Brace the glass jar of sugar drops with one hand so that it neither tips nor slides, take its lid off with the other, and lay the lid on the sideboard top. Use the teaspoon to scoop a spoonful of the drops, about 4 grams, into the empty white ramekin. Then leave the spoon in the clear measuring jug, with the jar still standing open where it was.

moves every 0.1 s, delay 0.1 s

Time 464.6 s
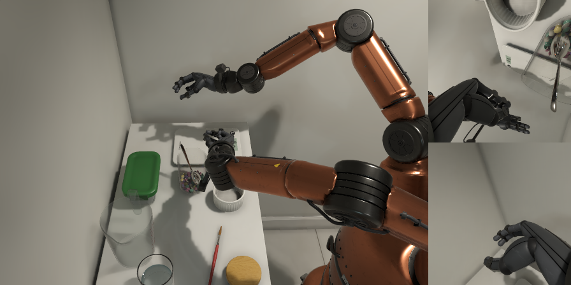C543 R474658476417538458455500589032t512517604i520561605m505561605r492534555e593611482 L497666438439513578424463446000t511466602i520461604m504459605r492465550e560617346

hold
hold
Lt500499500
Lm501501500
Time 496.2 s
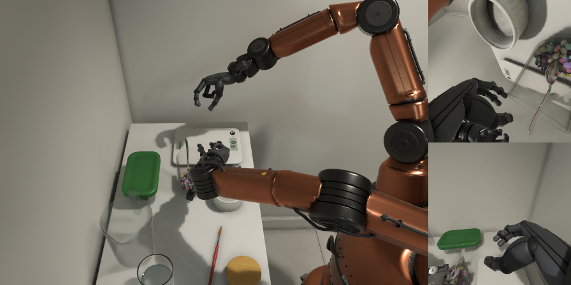C543 R493658461465571439414501550030t512518604i520560605m505561605r492534555e601595470 L495676436451519585416463460026t510480605i524442605m503442604r492466555e556627350

Li498500500
L499499500500499499500t501499500
L497497500499497496500i498501500
L495495501499494492500t501499500
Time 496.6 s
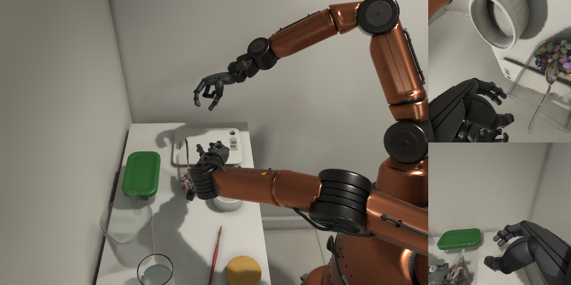C543 R493658461465571439414501550030t512518604i520560605m505561605r492534555e601595470 L494676436450521584416465458026t511480605i521441605m504442605r492466555e556627350

L492494501498491490500
L490493501498489488500t501499500m501501501
L490492502498489488500i499500501
L490493501498489488500
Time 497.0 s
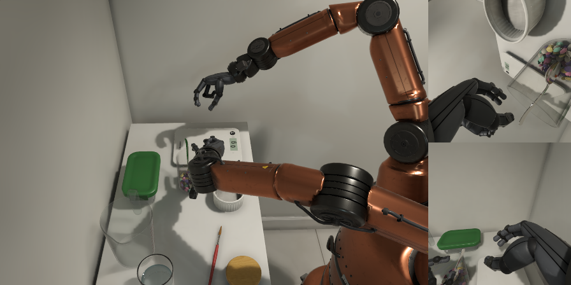C543 R493658461465571439414501550030t512518604i520560605m505561605r492534555e601595470 L490673436442532575418478447025t512479605i520442605m505442606r492466555e557625353

L490493502498490488500
L490496502498491490500
L491499505498493493500
L491502505499496496500
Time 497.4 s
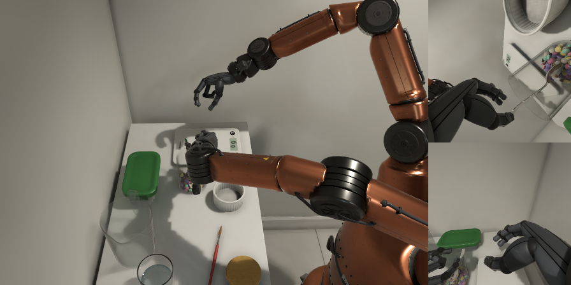C543 R493658461465571439414501550030t512518604i520560605m505561605r492534555e601595470 L485672437439544566424488437024t512479605i520442606m505443606r492466555e558627357

L493505506500499498500
L493507506
L494507507
L496505505
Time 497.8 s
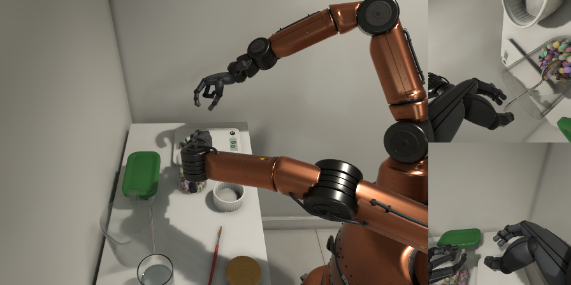C543 R493658461465571439414501550030t512518604i520560605m505561605r492534555e601595470 L482675440439545565424489436024t512479605i520442606m505443606r492466555e557634361

L498502502
hold
hold
hold
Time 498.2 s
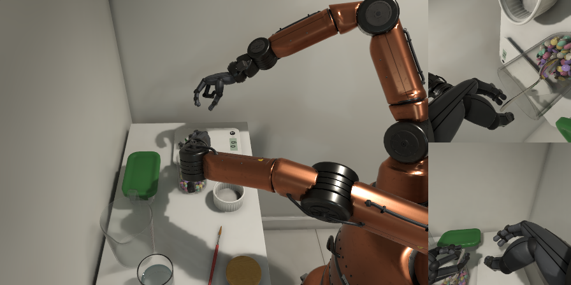C543 R493658461465571439414501550030t512518604i520560605m505561605r492534555e601595470 L482675440439545565424489436024t512479605i520442606m505443606r492466555e556636362

hold
hold
hold
hold
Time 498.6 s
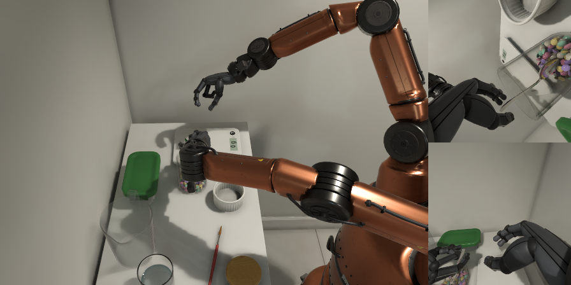C543 R493658461465571439414501550030t512518604i520560605m505561605r492534555e601595470 L482675440439545565424489436024t512479605i520442606m505443606r492466555e556636362

L501500500
Lt501494500i500506500m500506500
L501500500
Lt500494500i500507500m500506500
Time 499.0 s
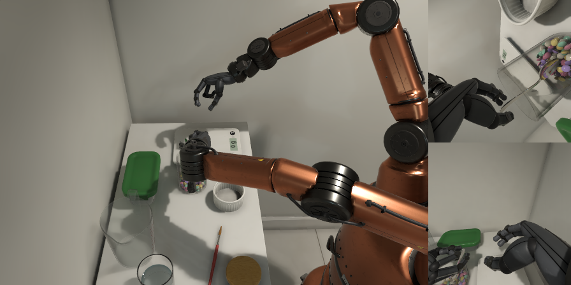C543 R493658461465571439414501550030t512518604i520560605m505561605r492534555e601595470 L482676441439545565424489436016t513475605i520446606m505447606r492466555e556636362

Lt500494500i500507500m500506500
Lt500495500i500507500m500506500
Lt500494499i500507499m500506499
Lt500494499i500506499m500506499
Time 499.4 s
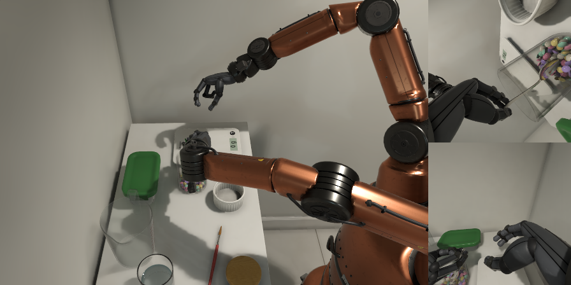C543 R493658461465571439414501550030t512518604i520560605m505561605r492534555e601595470 L482676441439545565424489436002t513469605i520454606m505454606r492466555e556635362

Lt500495500
Lt500498499i500502499m500501499
Lt501493497i499503498m500502498r500500499
Lt501489495i499505498m499504497r500500497
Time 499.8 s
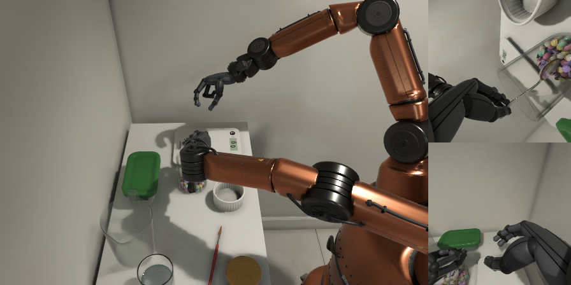C543 R493658461465571439414501550030t512518604i520560605m505561605r492534555e601595470 L482676440439545565424489436000t513468605i520456605m506456605r492466555e556635362

hold
Lt501491497
Li498505498r500500498
Lr500500498
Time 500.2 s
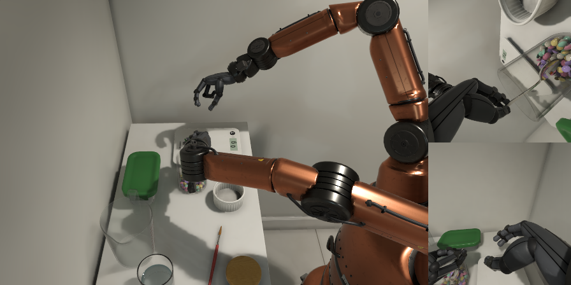C543 R493658461465571439414501550030t512518604i520560605m505561605r492534555e601595470 L482676441439545565424489436000t513467604i520456605m505456605r492466552e556635362

hold
Lr500500498
hold
hold
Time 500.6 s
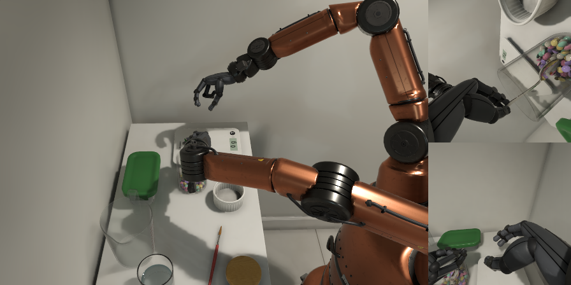C543 R493658461465571439414501550030t512518604i520560605m505561605r492534555e601595470 L482676441439545565424489436000t513467604i520456605m505456605r492466550e556635362

Lr500499498
hold
hold
hold
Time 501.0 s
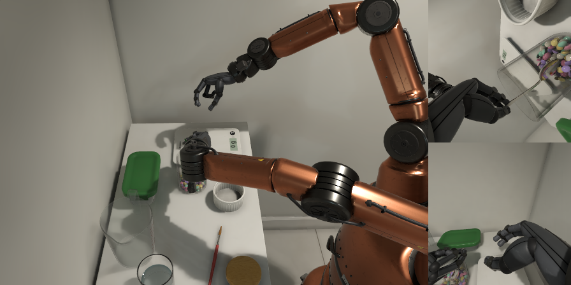C543 R493658461465571439414501550030t512518604i520560605m505561605r492534555e601595470 L482676441439545565424489436000t513467604i520456605m505456605r492465548e556635362

Li499505498r500499499
hold
hold
hold
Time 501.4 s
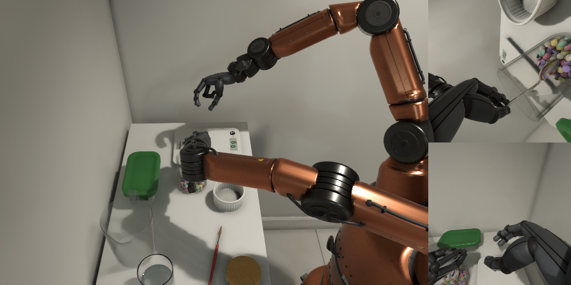C543 R493658461465571439414501550030t512518604i520560605m505561605r492534555e601595470 L482676441439545565424489436000t513467604i520456605m505456605r492464547e556635362

hold
hold
hold
hold
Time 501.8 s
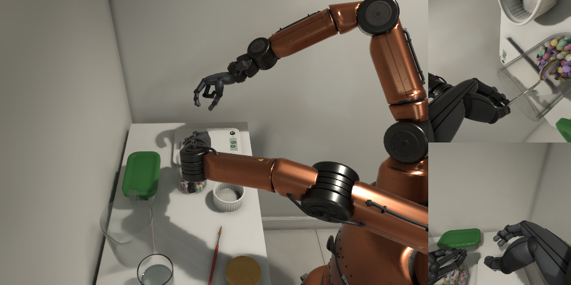C543 R493658461465571439414501550030t512518604i520560605m505561605r492534555e601595470 L482676441439545565424489436000t513467604i520456605m505456605r492464547e556635362

hold
hold
hold
hold
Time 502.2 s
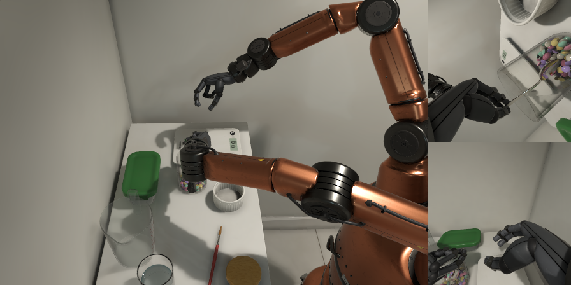C543 R493658461465571439414501550030t512518604i520560605m505561605r492534555e601595470 L482676441439545565424489436000t513467604i520456605m505456605r492464547e556635362

hold
hold
hold
hold
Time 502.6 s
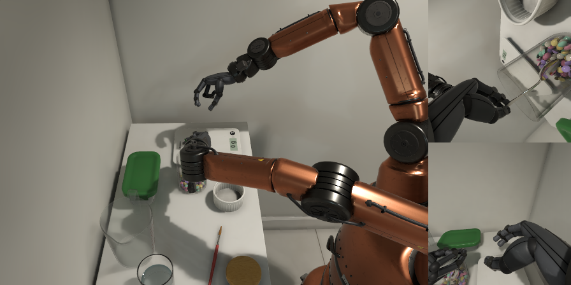C543 R493658461465571439414501550030t512518604i520560605m505561605r492534555e601595470 L482676441439545565424489436000t513467604i520456605m505456605r492464547e556635362

hold
hold
hold
hold
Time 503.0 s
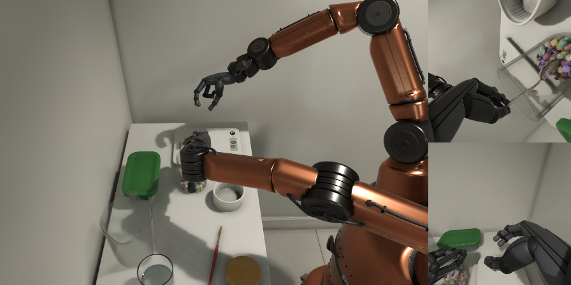C543 R493658461465571439414501550030t512518604i520560605m505561605r492534555e601595470 L482676441439545565424489436000t513467604i520456605m505456605r492464547e556635362

hold
hold
L501493500t501486495i498508497m500506498
L502487499t501484493i498509496m500507497
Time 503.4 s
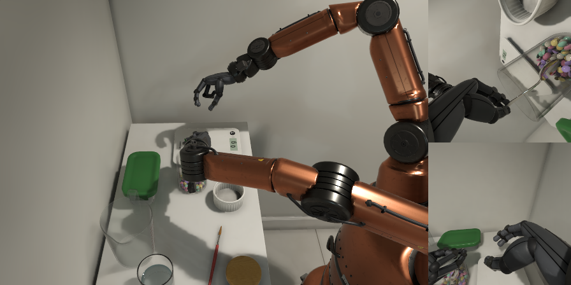C543 R493658461465571439414501550030t512518604i520560605m505561605r492534555e601595470 L482675441439545565424489436000t513467604i520456605m505456605r492464547e557635362

L504485498501500502500t501483493i498510496
L507487497503501505500
L511491496505503509500
L514495495507504511500
